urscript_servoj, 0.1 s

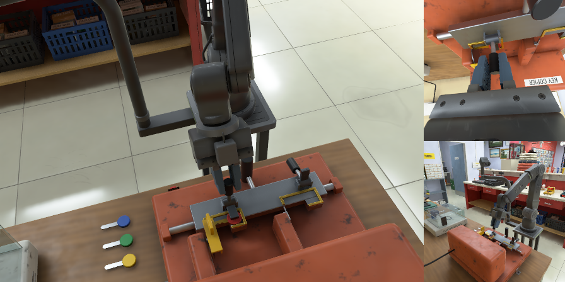R joints 12 -10 135 9 31 -18, 308 -97 106, 42 0 -91, 0 100 0, 17. Camera 677 -194 659, -64 13 -76, 27 96 -6
servoj([0.2030, -0.1732, 2.3564, 0.1606, 0.5417, -0.3214])
rq_move(208)

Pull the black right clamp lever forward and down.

servoj([0.2155, -0.2192, 2.4080, 0.1431, 0.5824, -0.3185])
rq_move(255)
